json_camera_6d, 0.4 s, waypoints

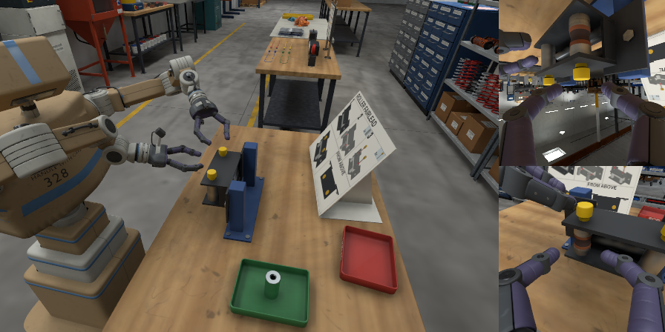R -161 -18 882, 93 12 35, 23 56 -80, 50, tips 0 -35 145, 0 31 145. L -101 -87 891, 44 84 -31, 86 -28 43, 48, tips 0 32 146, 0 -32 147. Base. Camera 627, 3 -82 -57
{"right": {"position": [-0.161, -0.018, 0.882], "rotation": [0.292, -0.821, -0.491, 0.230, 0.558, -0.797], "gripper": 0.050, "thumb": [0.000, -0.035, 0.145], "index": [0.000, 0.031, 0.145]}, "left": {"position": [-0.101, -0.087, 0.891], "rotation": [-0.277, 0.455, 0.846, 0.855, -0.284, 0.433], "gripper": 0.048, "thumb": [0.000, 0.032, 0.146], "index": [0.000, -0.032, 0.147]}, "base": [0.000, 0.000, 0.000]}

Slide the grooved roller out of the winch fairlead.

{"right": {"position": [-0.138, 0.002, 0.900], "rotation": [0.294, -0.815, -0.499, 0.230, 0.567, -0.791], "gripper": 0.071, "thumb": [0.000, -0.044, 0.146], "index": [0.000, 0.044, 0.146]}, "left": {"position": [-0.088, -0.053, 0.886], "rotation": [-0.231, 0.540, 0.809, 0.856, -0.282, 0.433], "gripper": 0.033, "thumb": [0.000, 0.024, 0.146], "index": [0.000, -0.024, 0.147]}, "base": [0.000, 0.000, 0.000]}
